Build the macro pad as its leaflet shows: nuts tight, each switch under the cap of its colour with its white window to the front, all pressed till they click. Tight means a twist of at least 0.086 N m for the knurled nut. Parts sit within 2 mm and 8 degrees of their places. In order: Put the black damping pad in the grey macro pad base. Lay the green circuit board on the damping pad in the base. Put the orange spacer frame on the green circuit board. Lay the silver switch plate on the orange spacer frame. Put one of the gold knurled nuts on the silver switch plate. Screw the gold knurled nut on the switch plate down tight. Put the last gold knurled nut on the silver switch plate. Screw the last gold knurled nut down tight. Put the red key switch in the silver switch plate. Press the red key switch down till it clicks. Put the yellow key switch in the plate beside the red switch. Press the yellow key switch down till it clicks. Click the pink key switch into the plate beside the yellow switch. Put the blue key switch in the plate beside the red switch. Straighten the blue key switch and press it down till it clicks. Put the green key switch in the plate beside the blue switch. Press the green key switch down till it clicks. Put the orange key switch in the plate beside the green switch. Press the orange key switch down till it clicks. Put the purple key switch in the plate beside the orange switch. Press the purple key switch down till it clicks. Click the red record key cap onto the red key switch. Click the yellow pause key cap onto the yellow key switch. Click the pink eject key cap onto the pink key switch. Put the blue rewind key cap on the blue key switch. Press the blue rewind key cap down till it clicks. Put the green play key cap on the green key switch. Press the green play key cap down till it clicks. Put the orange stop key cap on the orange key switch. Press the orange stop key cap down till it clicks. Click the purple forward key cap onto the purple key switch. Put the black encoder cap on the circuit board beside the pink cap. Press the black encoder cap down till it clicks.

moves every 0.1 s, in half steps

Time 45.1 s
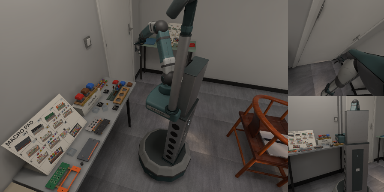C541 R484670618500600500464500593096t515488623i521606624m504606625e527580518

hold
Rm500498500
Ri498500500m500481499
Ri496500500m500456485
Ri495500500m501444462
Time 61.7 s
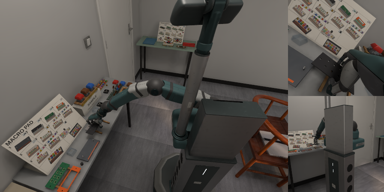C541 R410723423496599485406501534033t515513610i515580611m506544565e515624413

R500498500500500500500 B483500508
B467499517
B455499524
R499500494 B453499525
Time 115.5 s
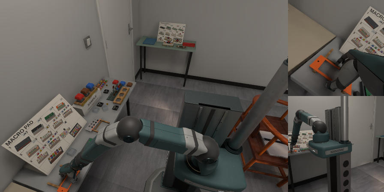C541 R392733338493598482404498527040t515508624i515585626m506544574e486619341

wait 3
Rt500505500i500496500
hold
Rt500505500i500496500
Rt500504500i500496500
Rt500501500i500498500
Rt500505500i500494500m500500498
Ri501494499m500500497
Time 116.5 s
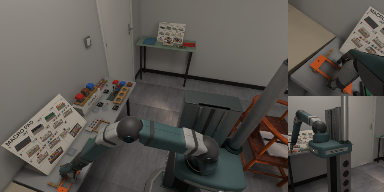C541 R392733338493598482404498527035t515512624i515581626m506544574e486619341

Rt501507499i501493499m500500497
Rt501508499i501493499m500500497
Rm500500497
R501498498t500507500m500500497
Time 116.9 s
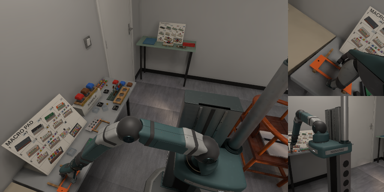C541 R392733338493598482404498527033t516513624i515580625m506544570e486619341

R501496498m500500497
R500492500
R500490500m500500497
R500492500
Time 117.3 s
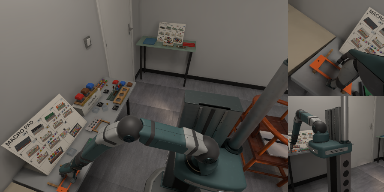C541 R392732338493598482404498527034t515513625i515580625m506544567e486618341

hold
hold
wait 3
R500486500500500500500
R501472498
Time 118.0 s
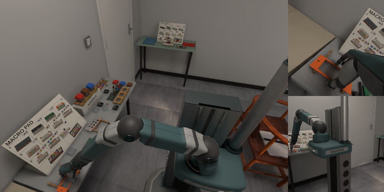C541 R392731338493598482404498527034t515513625i515580625m506544565e487617341

R507460495
R512458492
R512462492500498500500
R509472492
